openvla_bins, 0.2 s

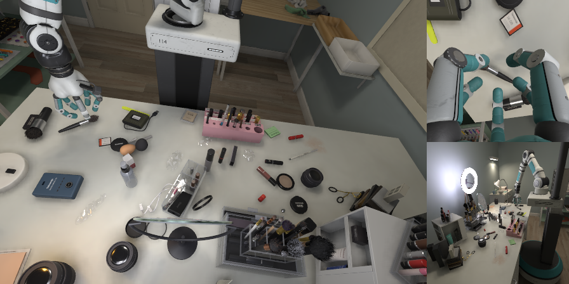R -450 -113 679, -13 59 80, -94 18 -29, 51, tips 0 -34 146, 32 -10 146, 19 27 146, -20 27 146, -32 -11 146. Base. Camera 661, 14 -59 -80

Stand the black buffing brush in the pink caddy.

92 136 143 128 129 129 82 128 128 128 128 128 128 128 128 128 128 128 128 128 128 128 128 128 128
